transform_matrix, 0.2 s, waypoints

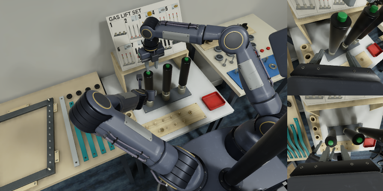R 539 76 337, 0 -1 -100, 0 -100 1, 35. L 497 125 215, 56 -43 -70, -54 -84 8, 75. Base. Camera -94 349 1051, 56 -19 -81, -39 -92 -5
right matrix: 1.000 -0.004 -0.004 0.539 -0.004 -1.000 -0.006 0.076 -0.004 0.006 -1.000 0.337; gripper: 0.035
left matrix: 0.624 -0.540 0.565 0.497 -0.331 -0.838 -0.435 0.125 0.708 0.084 -0.702 0.215; gripper: 0.075
base: 0.000 0.000 0.000

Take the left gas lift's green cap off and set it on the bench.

right matrix: 1.000 -0.002 0.000 0.548 -0.002 -1.000 0.001 0.092 0.000 -0.001 -1.000 0.318
left matrix: 0.560 -0.449 0.696 0.500 -0.248 -0.893 -0.376 0.118 0.790 0.038 -0.611 0.215
base: 0.000 0.000 -0.001
